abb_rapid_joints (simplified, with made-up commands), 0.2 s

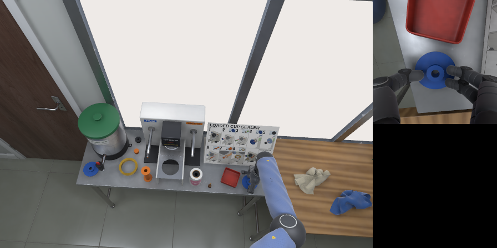R joints 73 51 -108 55 -57 8 108, 802 -684 6, 0 0 -100, 98 -17 0, 46, tips 0 -35 158, 15 33 160, -15 33 160. Torso joints 924. Base. Camera 290 -282 1550, 50 1 -86, 6 -100 3
MoveAbsJ [72.7,50.7,-108.5,54.7,-57.4,8.2,108.3], v10, fine, tool0;
g_MoveTo 45.5;
Set_thumb [0.0,-34.9,158.4];
Set_index [15.2,33.1,159.7];
Set_middle [-15.2,33.1,159.7];
Set_torso [923.7];
Set_base [0.0,0.0,0.0];

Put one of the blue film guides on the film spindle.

MoveAbsJ [72.4,50.7,-108.3,54.7,-57.0,8.0,108.3], v20, fine, tool0;
g_MoveTo 45.6;
Set_thumb [0.0,-34.8,158.2];
Set_index [15.2,33.4,159.9];
Set_middle [-15.2,33.4,159.9];
